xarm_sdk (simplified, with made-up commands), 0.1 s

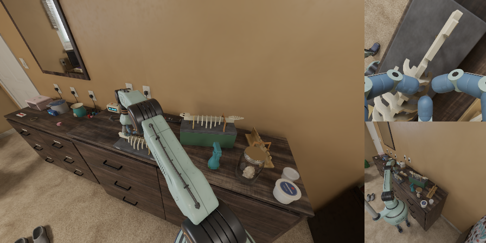R 578 -305 1017, -2 10 -99, 11 -99 -10, 19, tips 0 -17 131, 15 8 133, -15 9 133. Base. Head -64 36. Camera 7 132 1580, 36 -73 -59, -90 -44 0
arm.set_servo_cartesian([577.9, -304.9, 1016.6, -174.2, 0.7, 6.6])
arm.set_gripper_position(111)
arm.move_thumb(0.0, -16.6, 131.2)
arm.move_index(15.1, 8.4, 132.7)
arm.move_middle(-15.4, 9.0, 132.7)
base.move(0.0, 0.0, 0.0)
head.move(-63.9, 36.0)

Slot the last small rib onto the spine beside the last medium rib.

arm.set_servo_cartesian([573.0, -306.5, 1039.0, -174.6, 0.9, 6.0])
arm.set_gripper_position(121)
arm.move_thumb(0.0, -19.0, 134.3)
arm.move_index(15.2, 8.5, 132.6)
arm.move_middle(-15.3, 8.8, 132.7)
base.move(-0.2, 0.0, 0.0)
